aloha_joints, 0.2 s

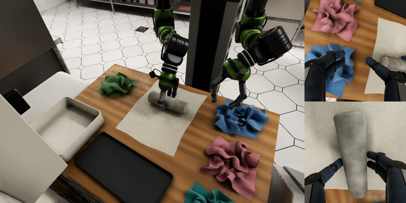R joints -35 2 107 -25 -73 -145, 481 3 32, 5 0 -100, -100 1 -5, 49, tips 0 -33 145, 12 32 147, -12 33 147. L joints 17 -13 130 51 -93 85, 463 220 113, 50 -5 -86, 12 -98 13, 44, tips 0 31 145, 12 -30 146, -12 -30 146. Torso joints 686. Base. Camera 960 251 600, -57 -39 -72, -50 87 -7
[0.297, -0.230, 2.275, 0.892, -1.617, 1.481, 0.35, 0.000, 0.031, 0.145, 0.012, -0.030, 0.146, -0.012, -0.030, 0.146, -0.615, 0.038, 1.866, -0.430, -1.281, -2.527, 0.39, 0.000, -0.033, 0.145, 0.012, 0.032, 0.147, -0.012, 0.033, 0.147, 0.686, 0.000, 0.000, 0.000]

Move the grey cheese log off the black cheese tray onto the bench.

[0.297, -0.229, 2.275, 0.892, -1.618, 1.483, 0.35, 0.000, 0.031, 0.145, 0.012, -0.030, 0.146, -0.012, -0.030, 0.146, -0.616, 0.037, 1.862, -0.430, -1.279, -2.525, 0.43, 0.000, -0.035, 0.145, 0.012, 0.035, 0.147, -0.012, 0.036, 0.147, 0.686, 0.000, 0.000, 0.000]
